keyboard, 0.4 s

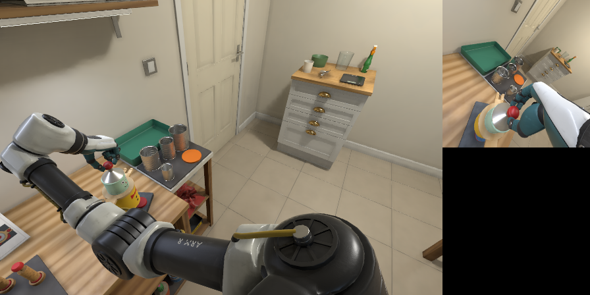R -363 449 453, 0 100 0, 36 0 93, 22, tips 15 28 124, 24 64 126, 6 66 125, -10 41 61, -22 40 55. Base. Head -51 39. Camera 1510, 1 64 77, 100 -1 0

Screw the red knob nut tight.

> e8 x15
